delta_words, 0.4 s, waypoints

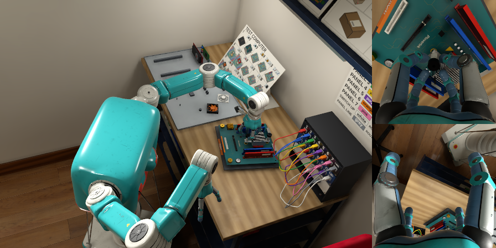R 104 1085 642, 0 100 -1, -5 1 100, 126, tips 0 -73 123, 72 0 123, 0 72 123, -72 0 123. L 359 1228 1080, -1 100 1, -9 -1 100, 28, tips 0 21 123, 21 0 124, 0 -21 123, -22 0 123. Base. Camera 1326, 4 73 68, 100 -5 0

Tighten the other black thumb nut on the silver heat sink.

R right 0r500500500 L down 2 ccw 2 open 1t500500499i500500500m500499500r501500500 B500500500
